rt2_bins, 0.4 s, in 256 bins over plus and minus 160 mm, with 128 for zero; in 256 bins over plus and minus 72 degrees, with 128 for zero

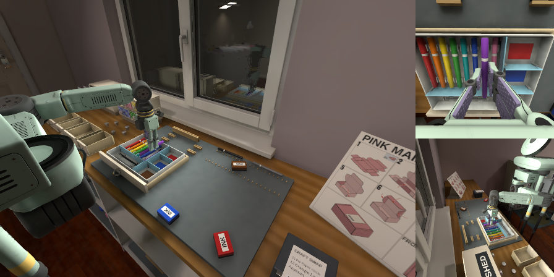R 609 225 84, 0 0 -100, 0 -100 0, 13. Base. Camera 207 -396 563, 67 51 -54, 61 -79 0

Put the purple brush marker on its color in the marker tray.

0 128 128 107 128 128 128 237 128 128 128
